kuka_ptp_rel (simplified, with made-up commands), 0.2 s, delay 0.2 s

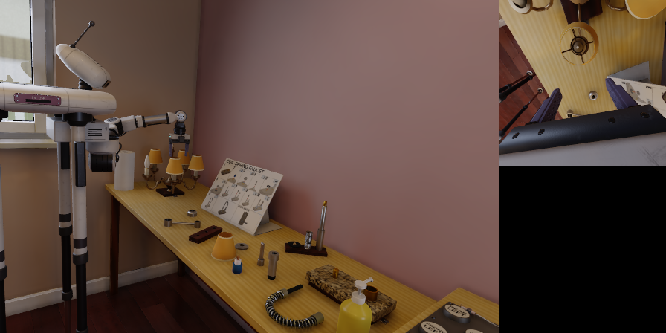R joints -72 107 77 90 73 102 74, 717 216 305, 1 1 -100, 99 -10 1, 83. Torso joints 666. Base. Camera -162 -1518 637, 62 76 -19, 78 -62 9

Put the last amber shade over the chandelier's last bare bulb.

PTP_REL {A1 2.15, A2 -0.29, A3 0.08, A4 5.09, A5 -0.75, A6 -1.43, A7 -4.18}
